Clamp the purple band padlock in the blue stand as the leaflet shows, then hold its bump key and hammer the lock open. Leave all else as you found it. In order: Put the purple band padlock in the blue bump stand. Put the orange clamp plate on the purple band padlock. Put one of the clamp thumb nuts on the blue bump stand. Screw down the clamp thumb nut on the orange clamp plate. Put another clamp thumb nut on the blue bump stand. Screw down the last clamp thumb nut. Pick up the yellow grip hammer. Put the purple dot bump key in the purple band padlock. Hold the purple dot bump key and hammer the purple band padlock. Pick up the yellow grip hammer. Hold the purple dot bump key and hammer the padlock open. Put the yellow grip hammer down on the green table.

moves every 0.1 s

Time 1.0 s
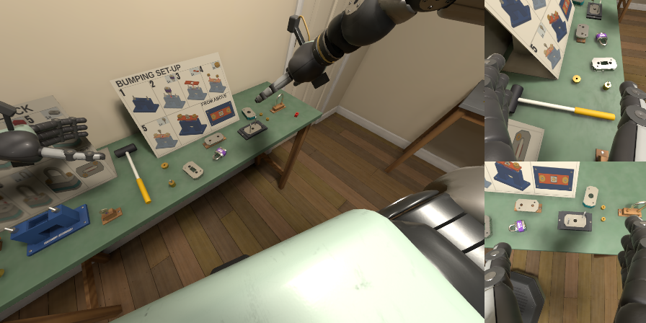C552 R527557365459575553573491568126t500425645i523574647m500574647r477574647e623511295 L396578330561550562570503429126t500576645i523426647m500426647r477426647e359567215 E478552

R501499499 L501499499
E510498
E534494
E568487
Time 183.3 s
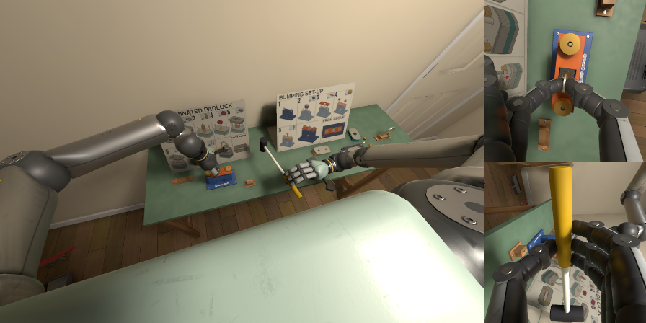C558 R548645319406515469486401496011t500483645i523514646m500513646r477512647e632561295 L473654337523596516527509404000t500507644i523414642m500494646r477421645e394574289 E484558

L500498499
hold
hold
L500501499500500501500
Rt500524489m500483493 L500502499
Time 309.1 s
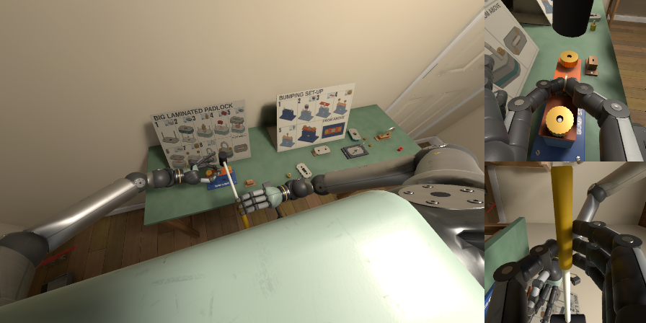C558 R500644292405498468506401490011t500484645i523515646m500514647r477513647e621584300 L473661337588534532533503406000t500507644i523417643m500494646r477421645e379598252 E484558

R485503495
R492501497
R497499498
hold
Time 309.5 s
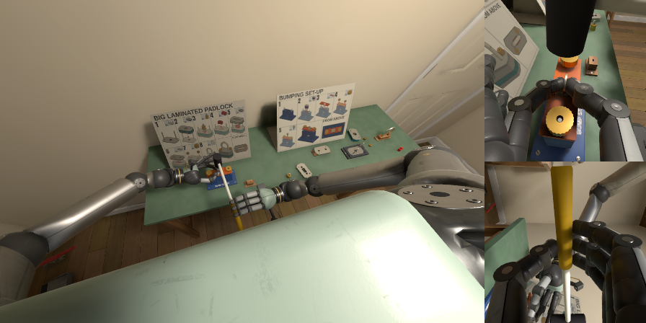C558 R495645291405498468506401490011t500484645i523515646m500514647r477513647e619587301 L473661337588534532533503406000t500507644i523418644m500494646r477422645e379598252 E484558

hold
R500504498500501498500 L499500500501507500500
R500508497498501497500 L499499501501513500500
R500511497497501497500 L499499500500510500500
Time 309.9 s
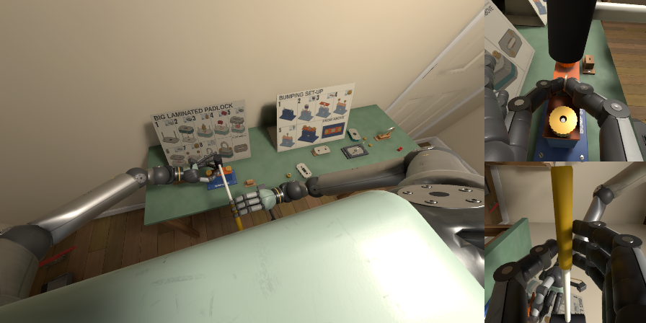C558 R495646290405500468503400492011t500484645i523515646m500514647r477513647e619587301 L473661337591534524524504403000t500507644i523418644m500494646r477422645e380597257 E484558

R500510499497501498500
R499505499
R499501498500500500500 L499499498
hold
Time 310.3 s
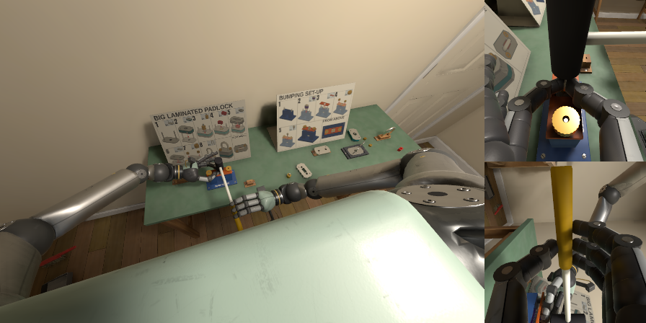C558 R495649290405500469501400495011t500484645i523515646m500514647r477513647e618589301 L472661337592534521521504402000t500507644i523418644m500494646r477422645e381596259 E484558

hold
R500501499500500500500
R500503500499500500500
R499503499
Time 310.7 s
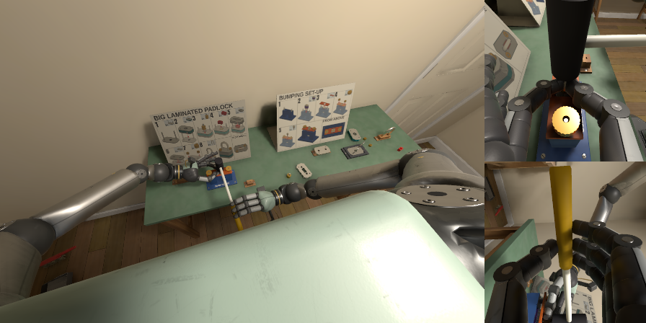C558 R495650290405500469501400497011t500484645i523515645m500514647r477514647e618589301 L472661337592534521521504402000t500507644i523418644m500494646r477422645e381596259 E484558

R499501499
hold
hold
hold
R500492498503500500500 L500499498500496500500
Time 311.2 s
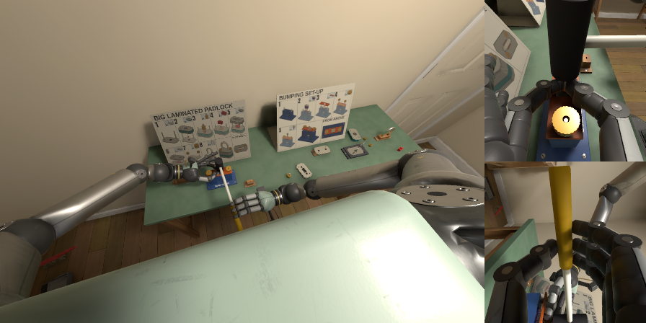C558 R495650290405500469501400496011t500484645i523515645m500514647r477513647e617590301 L472661337591534522522504402000t500507644i523418644m500494646r477422645e381596259 E484558

R501485498505500501500 L500499497500492500500
R502482497505499502500 L499499497500492500500
R503484498505499502500 L499499497500493500500
R502491499
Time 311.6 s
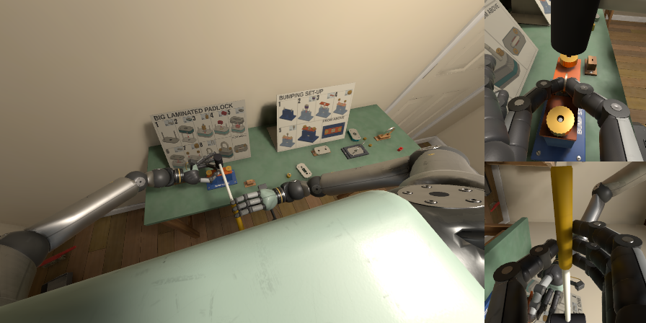C558 R496644290405500469503401489011t500484645i523515645m500514647r477513647e620586301 L473661337588534532532503405000t500507644i523418644m500494646r477422645e379599253 E484558

R501497499
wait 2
L499498498
L499497498
L499496499
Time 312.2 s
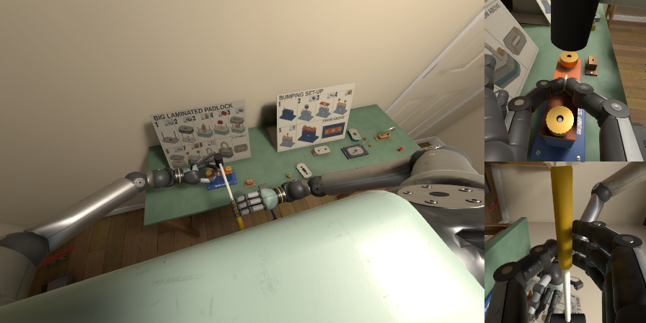C558 R497644290405500469503401490011t500484645i523515646m500514647r477513647e621585300 L473661337588534532533503406000t500507644i523418644m500494646r477422645e379599252 E484558

L499495499
hold
hold
hold
Lt500511501i500501500m500492501
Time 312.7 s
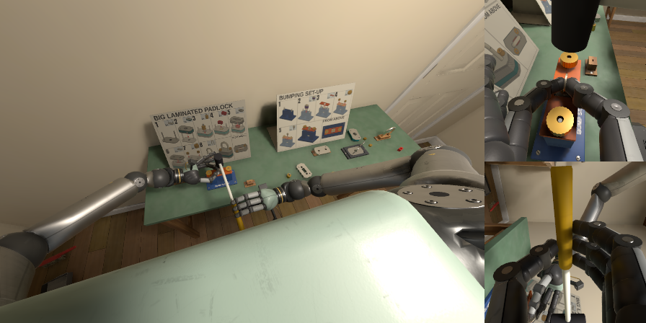C558 R497644290405500469503401490011t500484645i523515646m500514647r477513647e621585300 L473661337588535532533503405000t500508644i523418644m500494646r477422645e379598252 E484558

Lt500512500
Li500501500
L500499498t500507500m500492501
Lt500500501m500498500
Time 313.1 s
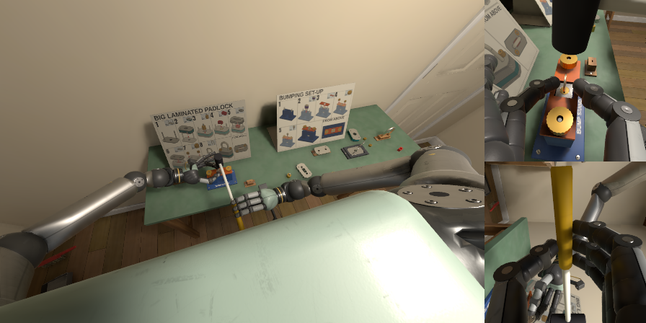C558 R497644290405500469503401490011t500484645i523515646m500514647r477513647e621585301 L472660337588534532532503405015t500518644i523419644m500485647r477422645e379598252 E484558

Lt500497501
Lm500502500
hold
Lm500501500
Lt500499500
hold
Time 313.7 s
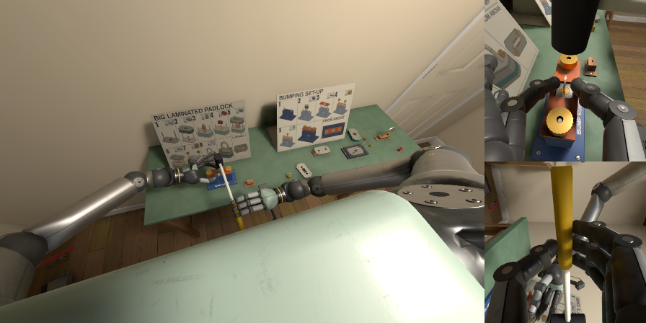C558 R497644290405500469503401490011t500484645i523515646m500514647r477513647e621585301 L472660337588534532532503405010t500515645i523419644m500487647r477422645e379598252 E484558

hold
L499502499
L498504498
L499503498
hold
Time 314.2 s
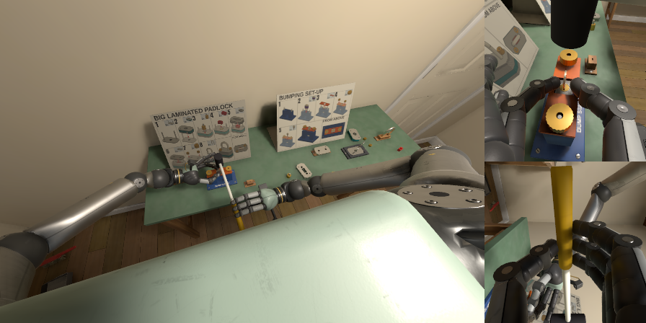C558 R497644290405500469503401490011t500484645i523515646m500514647r477513647e621585301 L472661337589534532532503405010t500515645i523419644m500487647r477422645e379599252 E484558

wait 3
Lt500499501
L500500500
Ri500488496r500490496
hold
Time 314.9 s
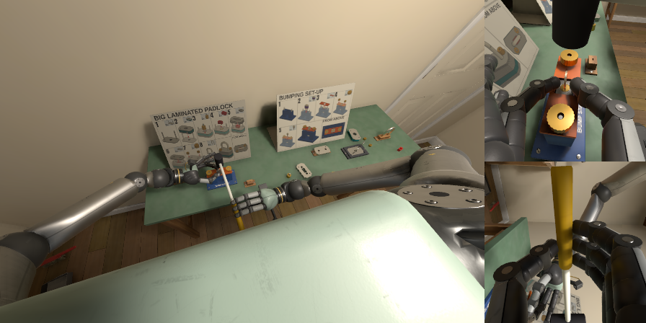C558 R497644290405500469503401490011t500484645i523515646m500514647r477513647e621585301 L472661337589534531532503405010t500514646i523419644m500487647r477422645e379599252 E484558

Lt500500499
hold
Lt500493498m500505499
Lt500488498
Lt500488499
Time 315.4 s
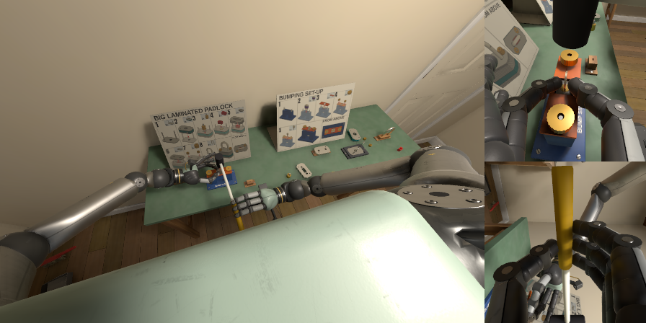C558 R497644290405500469503401490011t500484645i523515646m500514647r477513646e621585301 L472662337589534532532503405002t500510644i523419644m500490646r477422645e379599252 E484558

Lt500489499m500502500
Lt500492499m500502500
Lt500496499m500504500
Lt500501498m500507499
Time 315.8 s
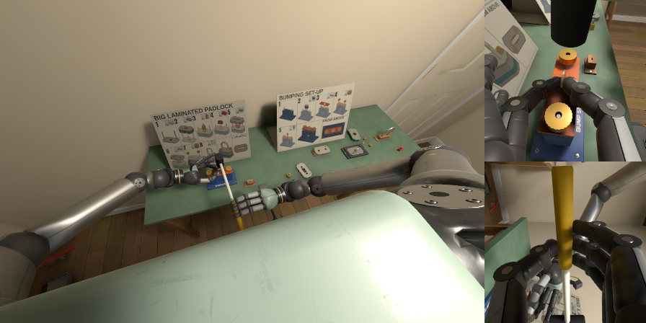C558 R497644290405500469503401490011t500484645i523515646m500514647r477513646e621585301 L472662337589534531532503405000t500505645i523419644m500489648r477422645e379599252 E484558

Lt500505498m500509498
Lt500506497m500510497
Lt500506497m500509496
hold
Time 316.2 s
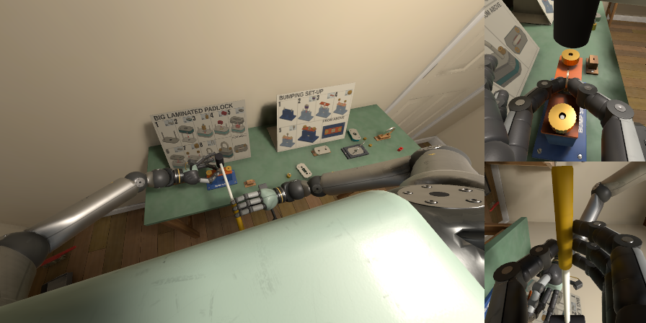C558 R497644290405500469503401490011t500484645i523515646m500514647r477513646e621585300 L472662337588534532533503406000t500512643i523419644m500495647r477422645e379599252 E484558

hold
Lt500493503m500494501
Lt500493503m500493500
L500498497t500493503
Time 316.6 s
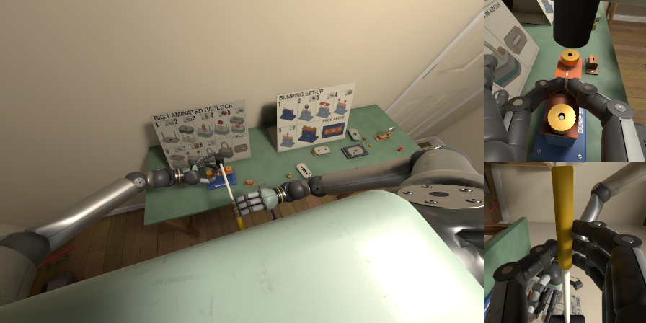C558 R497644290405500469503401490011t500484645i523515646m500514647r477513646e621585300 L472662337589534532532503405001t500510645i523419644m500491647r477422645e379599252 E484558

Lt500492502
L500498500t500495501m500501500
Lt500498500m500503500
Lt500502497m500505500
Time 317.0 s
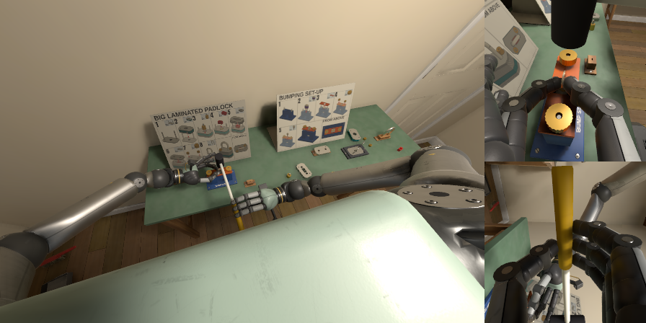C558 R497644290405500469503401490011t500484645i523515646m500514647r477513646e621585301 L472661337589534531532503405000t500506647i523419644m500489647r477422645e379599252 E484558

Lt500508498m500507500
Lt500508498m500507500
Lt500508498m500507499
Lt500501499m500505498
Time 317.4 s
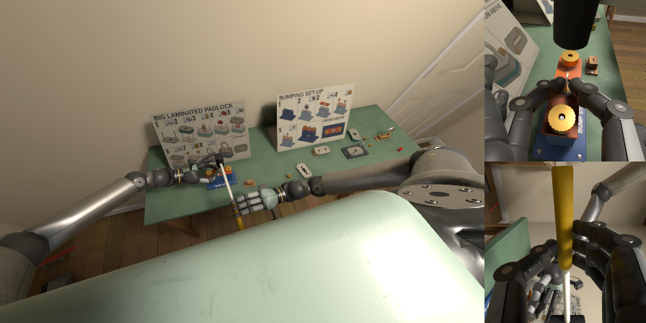C558 R497644290405500469503401490011t500484645i523515646m500514647r477513646e621585300 L472661337588534532533503405002t500514645i523419644m500494648r477422645e379599252 E484558

Lt500497500m500501498
Lt500495500m500496499
Lm500494499
Lt500497500m500494499
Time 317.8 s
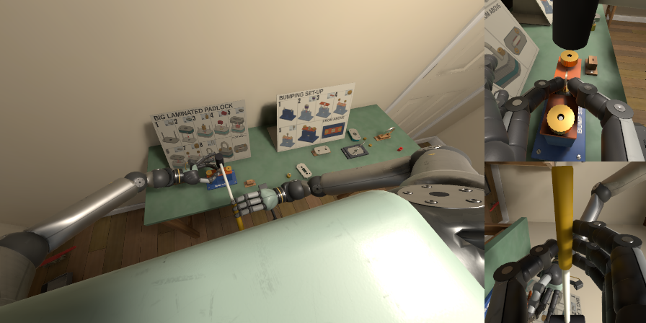C558 R497644290405500469503401490011t500484645i523515646m500514647r477513646e621585300 L472661337589534532532503405002t500511644i523419644m500491646r477422645e379599252 E484558

Lm500498500
Lm500502501
hold
Lm500503500
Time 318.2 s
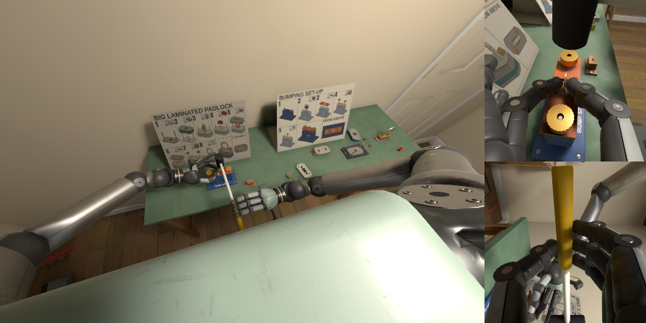C558 R497644290405500469503401490011t500484645i523515646m500514647r477513646e621585301 L472661337589534532532503405002t500510645i523419644m500490647r477422645e379599252 E484558

hold
hold
L500500500500508500500t500500501
L499500502500516500500
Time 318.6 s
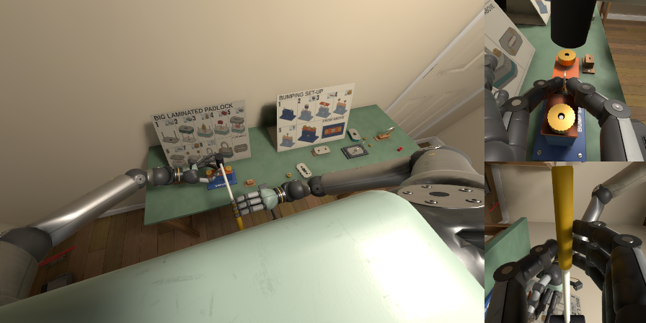C558 R497644290405500469503401489011t500484645i523515646m500514647r477513646e621585301 L472661337591534524525503403001t500510645i523419644m500491647r477422645e380598255 E484558

L499498503500512500500m500502499
hold
Lt500499499m500501500
Lt500498498
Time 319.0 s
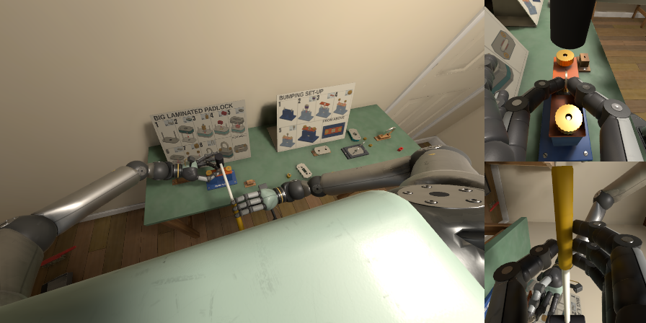C558 R497644290405500469503401490011t500484645i523515646m500514647r477513646e621585300 L472661337592534518518503402001t500510645i523419644m500492646r477422645e381596260 E484558

Lt500497497
Lt500497497
R499487498505500502500
R498464494513500504500 Lt500498499
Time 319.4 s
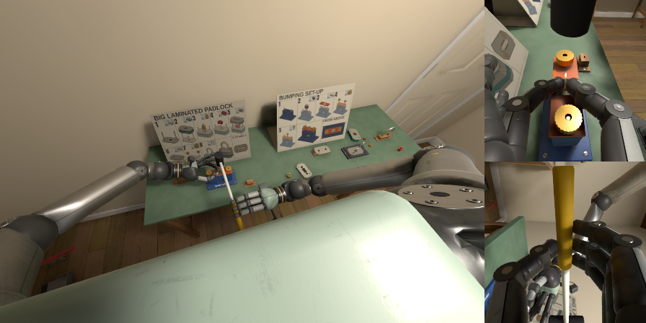C558 R496640289405500469505401485011t500484645i523515646m500514647r477513646e621584300 L472661337592534518518503402000t500509643i523419644m500492647r477422645e382596260 E484558

R494436494522500507500i500486495 Lt500498501m500502499
R487412500529500510500e517462498 Lt500499503m500501500
R488440501520500507500 Lt500499503
R497516495496500499500 Lt500500503
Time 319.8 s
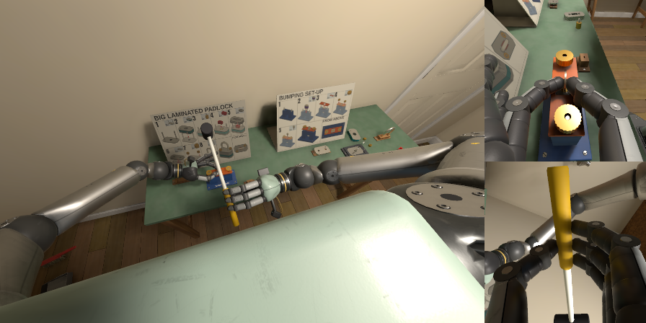C558 R492615290405501469513411457012t500484645i523514646m500514647r477514647e628571300 L472661338592534518518503402000t500510646i523419644m500492647r477422645e382596261 E484558

R505573496476500493500 Lt500500501m500502499
R509598501467500490500 Lt500499499m500502498
R509605506466500489500e466553505 Lt500499496
R508556503 Lt500502496
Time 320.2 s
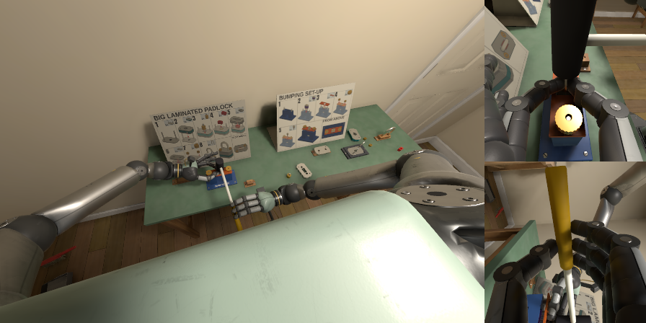C558 R496655290405500468500400502012t500484645i523511645m500514647r477516647e617590301 L472661337592534518518503402000t500510646i523419644m500493646r477422645e381596260 E484558

R508469497511500502500 Lt500503496
R508414494529501508500t500523489i500493497r500485495 Lt500501496m500500501
R502450493516500505500i500488495r500491497 Lt500498497m500499501
R495518494494500498500 Lt500497500
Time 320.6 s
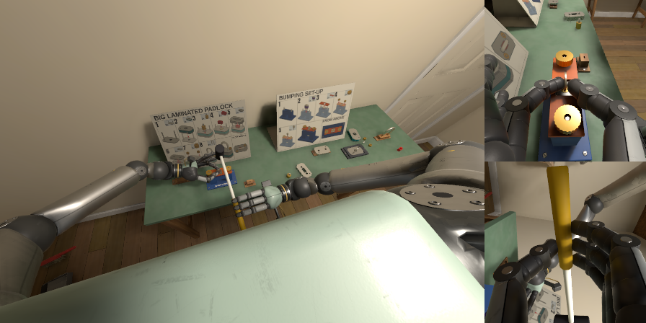C558 R498636289405501469506402480012t500484645i523514646m500513646r477513647e625579300 L472661338592534518518504402001t500511642i523419644m500492647r477422645e381596261 E484558

R493536498488500497500 Lt500498502
R496517500 Lt500499503m500501500
Lt500499503
Lt500498503
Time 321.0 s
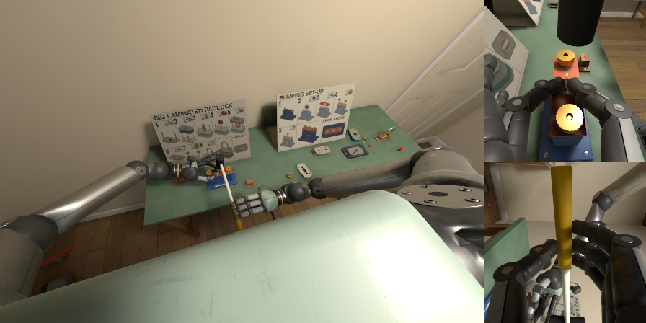C558 R496643288405500469504401489012t500484645i523515646m500513646r477512647e621585300 L472661337592534518518503402001t500511645i523419644m500492647r477422645e382596260 E484558

Lt500497503
Lt500496501
R500500500 Lt500496499
Lt500497497
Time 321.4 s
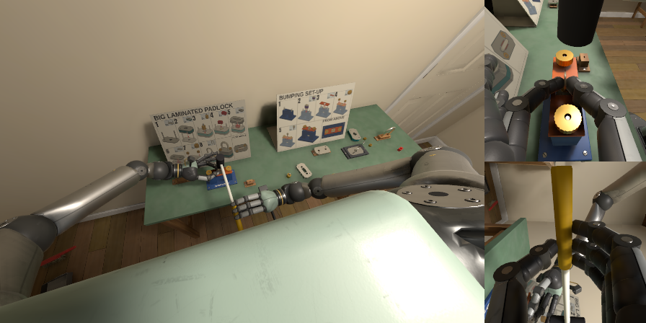C558 R496644288405500469504401489012t500484645i523515646m500513646r477512647e621585300 L472661338592534518518503402000t500509647i523419644m500492647r477422645e381596261 E484558

R500500499 Lt500500496
Lt500504497m500501499
Lt500505497
Lt500503497m500501499
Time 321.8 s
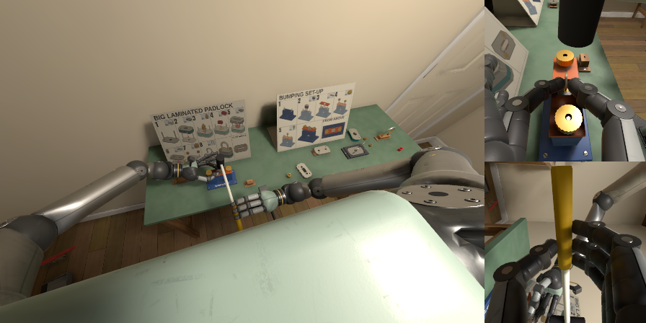C558 R496644288405500469504401489012t500484645i523515646m500513646r477512647e621585300 L472661338592534518518503402002t500512644i523419644m500492646r477422645e381596261 E484558

R500498499 Lt500500499
R500482498507499499500 Lt500498501m500500501
R500458498516499499500e514469501 Lt500497502
R493434499524499503500
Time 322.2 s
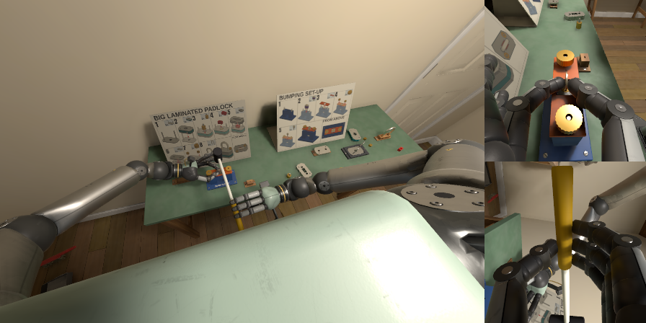C558 R496632288405505469503404474012t500484645i523515646m500513646r477512647e624579300 L472661337592534518518503402001t500511644i523419644m500492647r477422645e381596260 E484558

R484418501528499507500i500487495m500488496 Lt500498501
R487462498513499504500 Lt500497501
R497533494490500497500 Lt500496501m500500499
R505581498473500492500i500489495m500487495r500488495e478538511 Lt500496501
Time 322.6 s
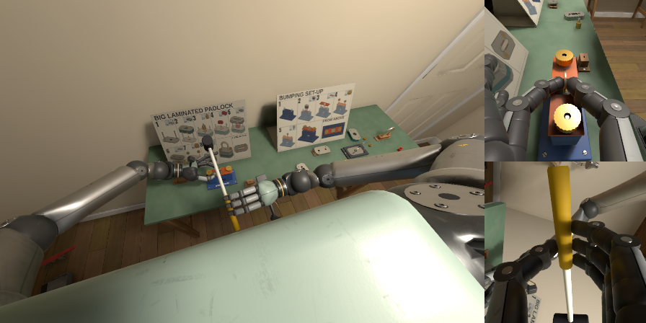C558 R493628288405506468504405469012t500484645i523514646m500514647r477513647e626575301 L472661338592534518518503402000t500509646i523419644m500492647r477422645e382596261 E484558

R510597506468500490500e471545510 Lt500496500m500501498
R511601510467500489500e466550506 Lt500497499
R512548504484501494500r500491496 Lt500498497m500502499
R512464497512501503500i500493497r500485494 Lt500499496
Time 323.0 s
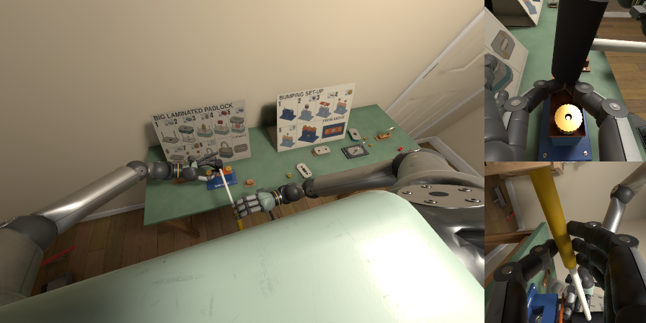C558 R497655290406505467495400499012t500484645i523511644m500514647r477517647e616591302 L472661337592534518518503402000t500509646i523419644m500492646r477422645e382596260 E484558

R512414493528500507500i500496499r500481493 Lt500502496m500502501
R504444492i500490497r500489496 Lt500501495
R492507493498500499500 Lt500500497m500502501
R489530498490500498500 Lt500499500m500502501
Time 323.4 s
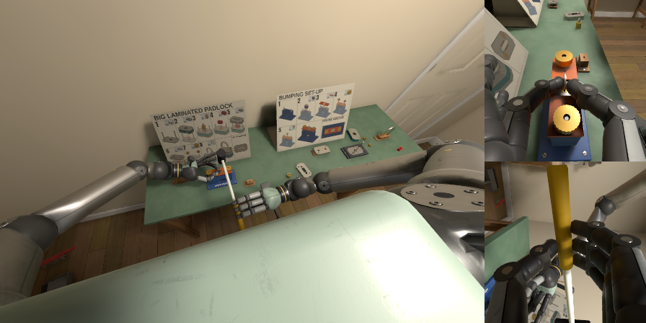C558 R497641288406507468498401484012t500484645i523514646m500513647r477513646e624579301 L472661338592534518518504402001t500510641i523419644m500492647r477422645e381596261 E484558

R494516500 Lt500499503m500502500
Lt500496504m500502499
Lt500493502m500500498
Lt500492502m500499499
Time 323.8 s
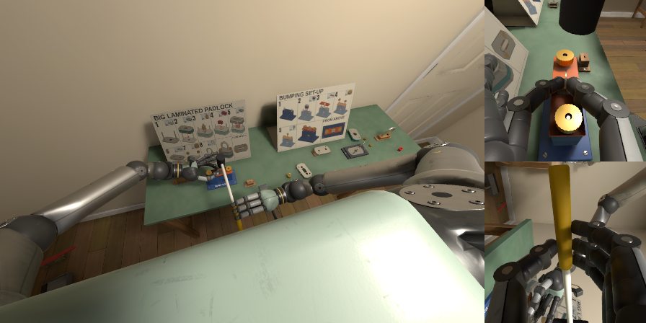C558 R497643288406506467498401487012t500484645i523514646m500513647r477513646e622583301 L472661337592534518518503402000t500508646i523419644m500492647r477422645e381596260 E484558

R500500499 Lm500498499
L500500500500501500500t500496500m500500498
L500500502500505500500t500499498m500502498
L500499503500507500500t500506498m500504498
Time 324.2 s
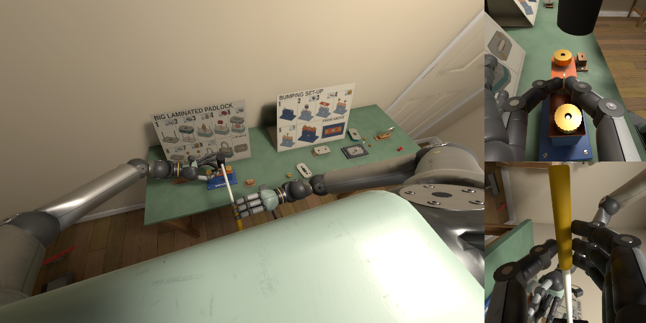C558 R497643288406506467498401487012t500484645i523514646m500513647r477513646e622583301 L472661338593534513513503401000t500508647i523419644m500491646r477422645e382595263 E484558

L500499503t500507498m500505499
Lt500507497m500502500
Lt500505496m500500501
Lt500500496m500498501
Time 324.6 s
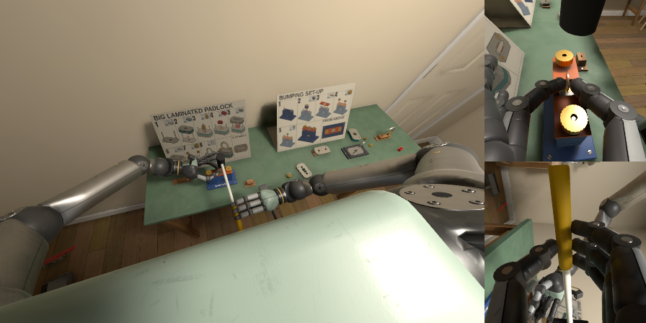C558 R497643288406506467498401487012t500484645i523514646m500513647r477513646e622583301 L472661338593534511511503401004t500515643i523419644m500493646r477422645e383594265 E484558

Lt500496500
Lt500495502
hold
L500499500t500495502
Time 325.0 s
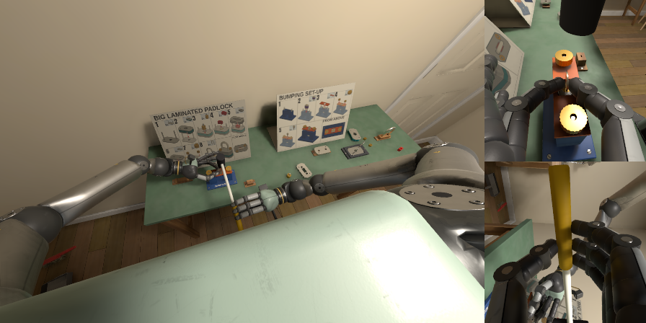C558 R497643288406506467498401487012t500484645i523514646m500513647r477513646e622583301 L472661338593534511511503401002t500512645i523419644m500492646r477422645e383594265 E484558

L499499500t500493501
Lt500492500
L500499500501500500500t500491499
Lt500492497
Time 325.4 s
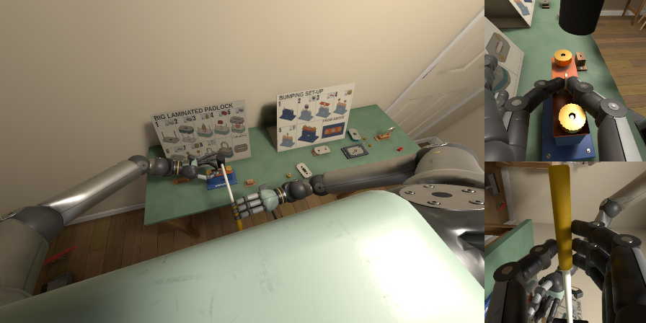C558 R497643288406506467498401487012t500484645i523514646m500513647r477513646e622583301 L472661338593534511511503401000t500509647i523419644m500492646r477422645e384594266 E484558

R500499500 Lt500493494
R503482501505499500500 L500499502500499500500t500498496m500500501
R506458502512497501500e515469499 L499499502500497500500t500502496m500501501
R494435501519497504500 L498498501501496500500t500501495
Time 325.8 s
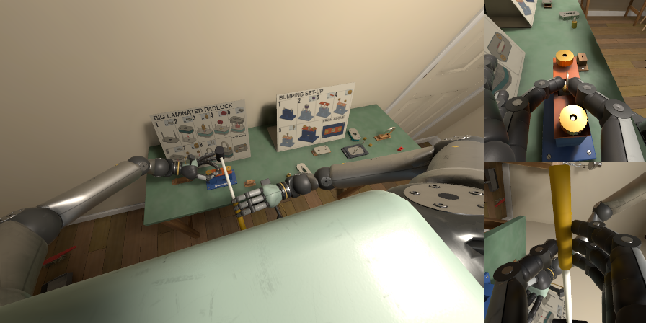C558 R498631289406509466500403475012t500484645i523514646m500513647r477513646e625576300 L472661338593534513513503401002t500512645i523419644m500492647r477422645e383595264 E484558

R475423499525498507500 Lt500498495
R477466495512499504500 Lt500495497m500500499
R492535494489500497500 Lt500493500
R507580500474501492500 L500500500t500493501
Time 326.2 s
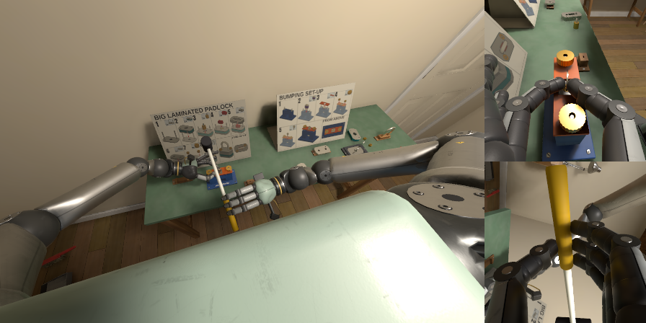C558 R492628288407510465500404472011t500484645i523514646m500513647r477514647e625574303 L472661339593534515514504401000t500511643i523419644m500492646r477422645e383595264 E484558

R516595508469500490500e474540509
R520596512469500489500e469542507
R521560509481500493500e484524501 L500500501500500500500
R521480501506501502500t500523488i500494498r500483494e519478493
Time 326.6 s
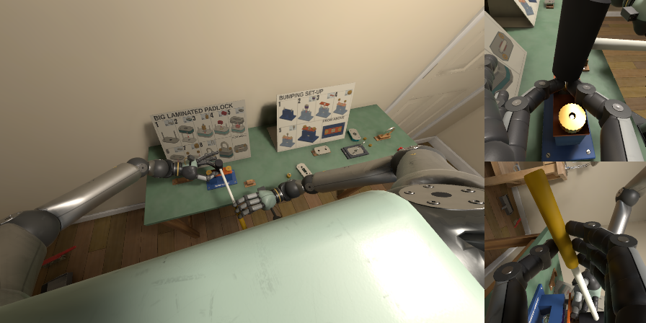C558 R500658292408507462491401504012t500484645i523509644m500514647r477520648e615590304 L472661338593534514514503401001t500511645i523419644m500492646r477422645e383595263 E484558

R523423496524501507500i500498499r500478491
R513428493523500506500i500494498r500484493
R491484492505500501500i500486495r500492497 Lt500494498
R479523495492500498500 L500499501
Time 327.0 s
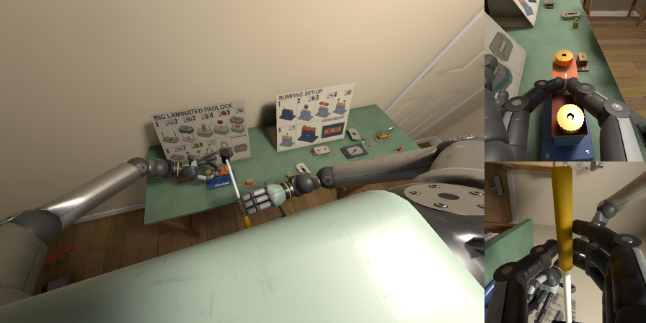C558 R501640290407509465496401485011t500485645i523515646m500514647r477513646e625575301 L471661339593534515514504401000t500509645i523419644m500492646r477422645e382595264 E484558

R485518499
R495505499
hold
hold
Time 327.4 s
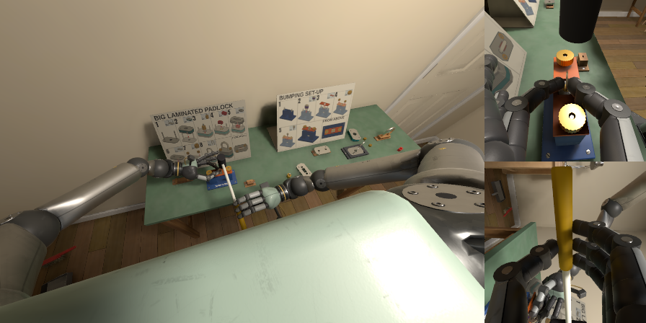C558 R499643289407509464495401489011t500485645i523515646m500514647r477513647e623580302 L472661338593534514514503401001t500510645i523419644m500492646r477422645e383595263 E484558

hold
R498477499509499504500
R493451498519499507500
R480426499526500509500
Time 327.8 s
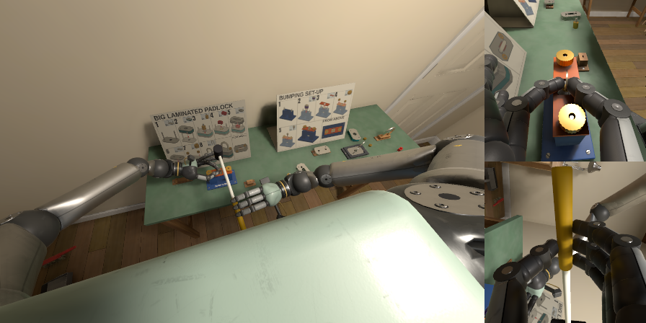C558 R497629289407509465501404471011t500485645i523515646m500514647r477513647e625575301 L472661338593534514514503401000t500510645i523419644m500492646r477422645e383595263 E484558

R471422498526500510500e505478505
R481478496508500503500
R497548495485500495500r500489496
R512588500471500491500
